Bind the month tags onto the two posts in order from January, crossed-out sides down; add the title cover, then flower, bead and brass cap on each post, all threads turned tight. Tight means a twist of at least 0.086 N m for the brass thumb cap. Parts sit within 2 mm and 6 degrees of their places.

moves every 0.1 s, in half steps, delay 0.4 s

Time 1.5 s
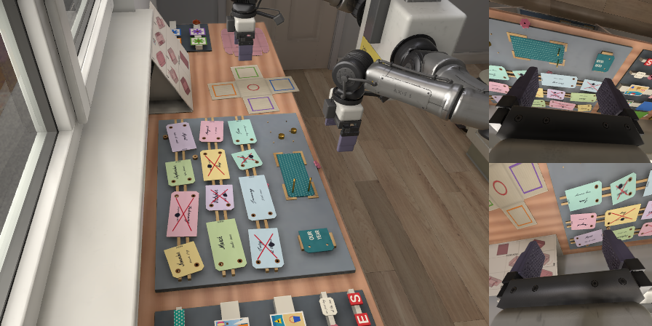C542 R505654547500600500512500401094e524620625 L564666461500600500513500401094e635622422

hold
B500503501
B500509503
B500519507
B500529510
B500538513
B501546516
B501554519
B502560521
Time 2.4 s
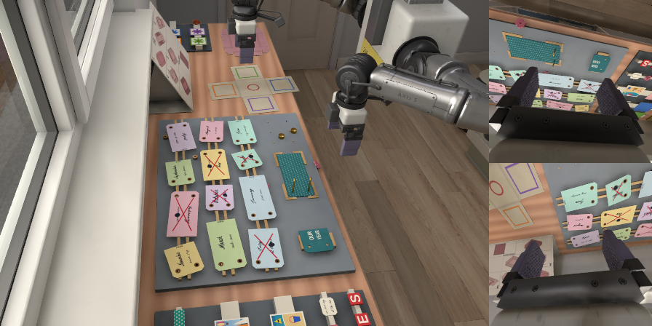C542 R506654538500600500514500401094e524620616 L566666454500600500514500401094e639622415

B504565522
B505568524
B505571525
B507571525
B509570524
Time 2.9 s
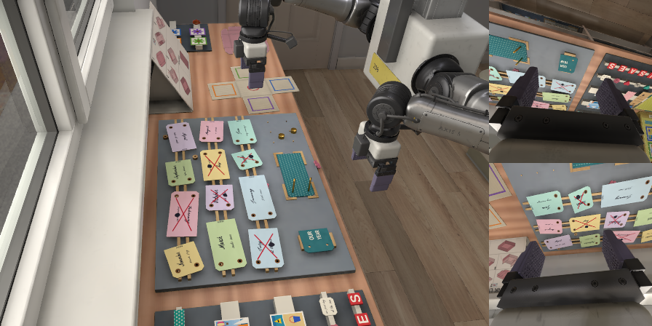C542 R512654501500600500521500402094e524620580 L578666420500600500521500402094e652622387

B510568524
B510565523
B510561522
B510554519
B510547517
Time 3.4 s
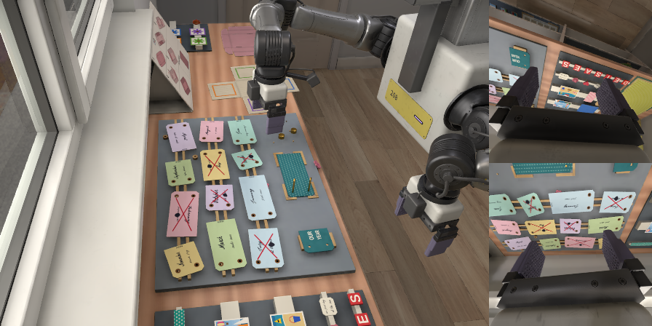C542 R520654452500600500529500404094e526620533 L593666379500600500530500405094e670622352

B509539514
B507531511
B505521507
B503512504
hold
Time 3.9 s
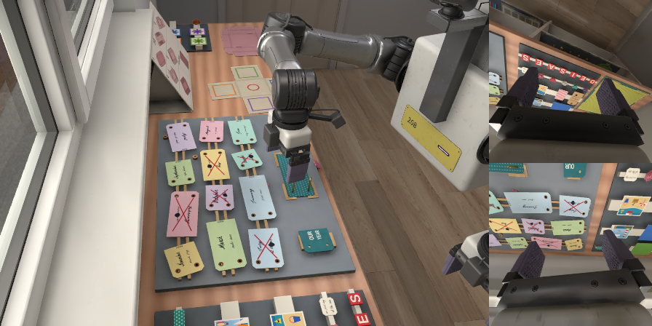C542 R527654417500600500536500407094e527620498 L605666348500600500536500407094e684622327

hold
hold
hold
hold
hold
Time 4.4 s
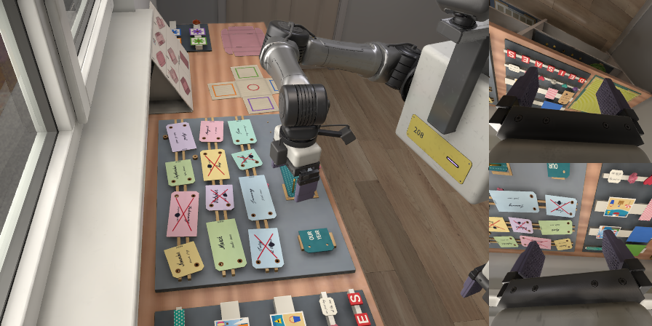C542 R529654409500600500537500407094e528620490 L608666342500600500538500407094e687622322

hold
R508520525500522500494
R516542550500544500500
R520560570500560500500
R522564578500568500500
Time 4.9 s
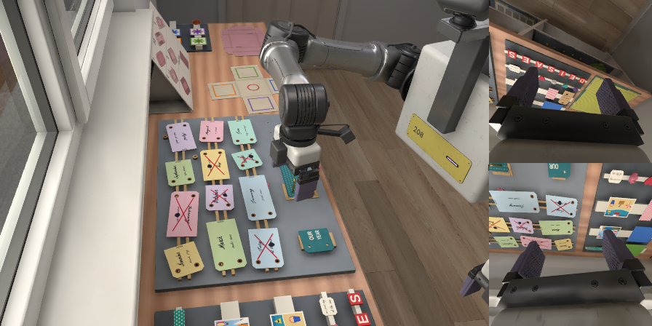C542 R529654409500600500537500407094e528620490 L608666342500600500538500407094e687622322

R525568581502572499500
R525568581502572499500
R525568581500572500500e492518577
R525568581500572500500e495520578
R523566580500572500500e499524572
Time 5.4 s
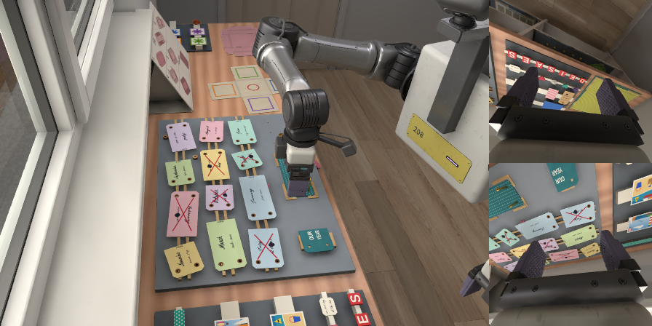C542 R534668426500600500486500401088e523625507 L608666342500600500538500407094e687622322

R523568580500572497500e501526572
R523568580499572498500e504528576
R523566580500570500500
R524562574502566499500
R520554564502560499500
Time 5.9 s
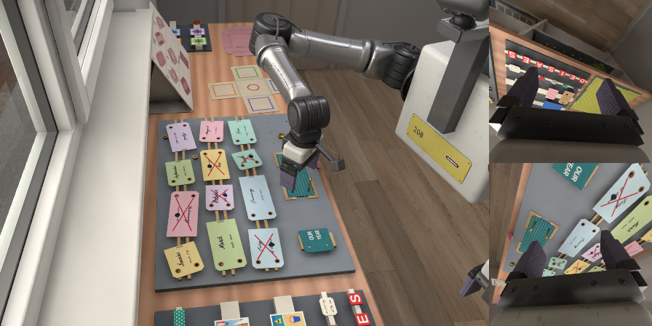C542 R540686447500600500428500430088e522631527 L608666342500600500538500407094e687622322

R515540548500544500500
R510528533500530500500
R504516520500518500500
R502510512500510500500
R502506506500506500500
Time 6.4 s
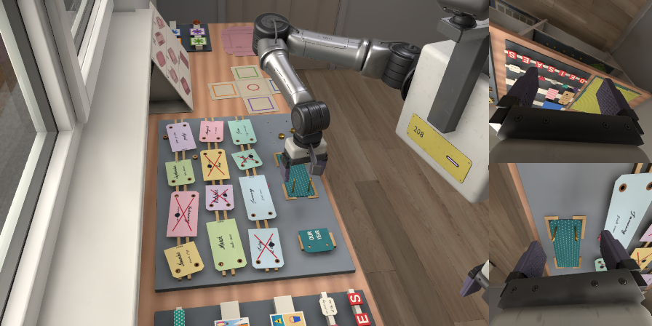C542 R546701465500600500402500478088e524640543 L608666342500600500538500407094e687622322

R501504504
hold
hold
hold
hold
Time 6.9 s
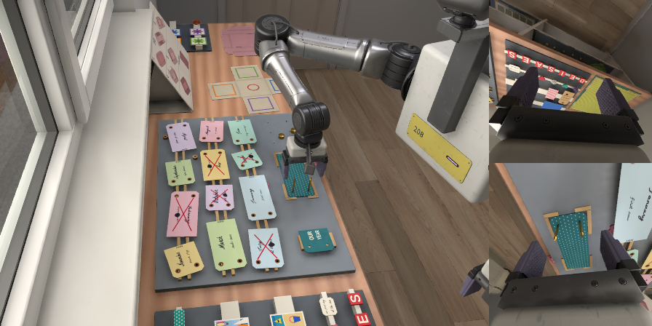C542 R546704469500600499401500488088e525642546 L608666342500600500538500407094e687622322

L500504500501502502500
L502510499504504502500
L502516499506506500500
L502522499507508502500
L500530500510512505500
L495538504512516505500
L489544512514522504500e491564489
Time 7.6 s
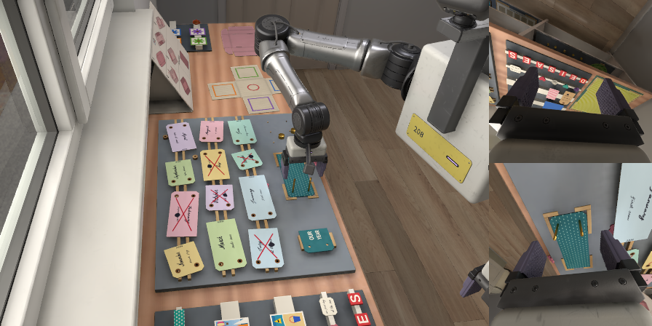C542 R546704469500600500401500488088e525642546 L608667341499600502536502407094e687625321

L482546518515526505500e485578489
Re501500502 L474550528515532508500e471592488
L466550537513538510500e460594490
L453548550513544510500e437590491
L447546561512548511500e422586495
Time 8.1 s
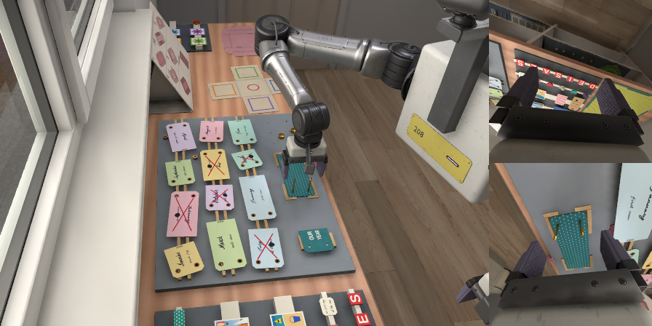C542 R546704469500600500401500488088e525642546 L606676343497599512521513403094e686643318

L439538570509554511500e407576498
R500500500 L438532579505558512500e393566504
L435522584502560512500e386556508
L438514590498562513500e378538514
L440506590495564512500e374518518
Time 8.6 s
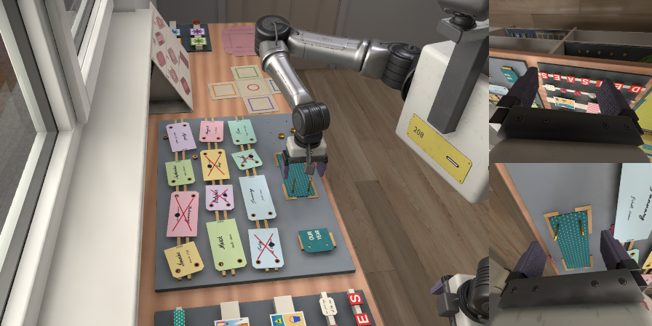C542 R546704469500600500401500488088e525642546 L595689355496596526483525405094e669666316

L447502589491564511500e376502521
L454498584488560510500e381494527
L461494578485556510500e390484531
L467494570484552509500e401476532
L474494562484548509500e412470533
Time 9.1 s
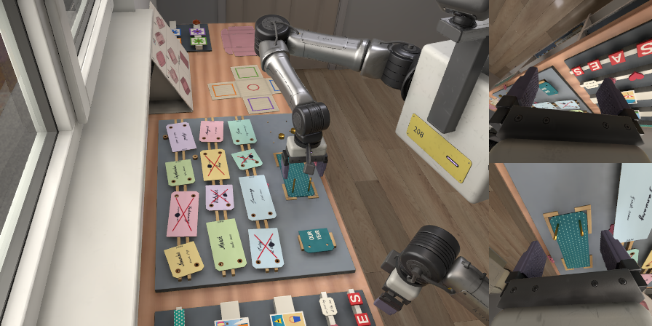C542 R546704469500600500401500488088e525642546 L579693378501597525432519430094e637674320

L480494551482542507500e427468528
L485494541484534506500e438472529
L489496533488528505500e453474525
L491496523490520503500e468480514
L495498512494512502500e479486513
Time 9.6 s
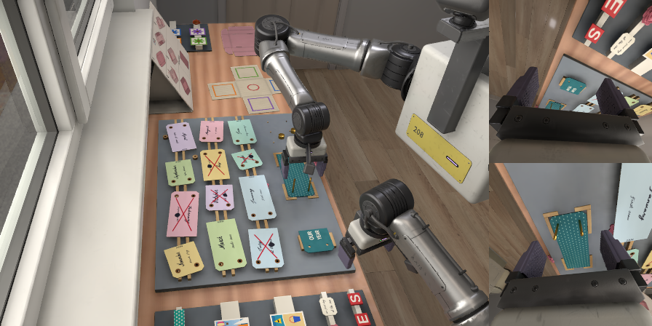C542 R546704469500600500401500488088e525642546 L570692397502599510405505468094e612668328

L500498506497506500500
L501500502
L500500500500500500500
hold
L500500500500500500494
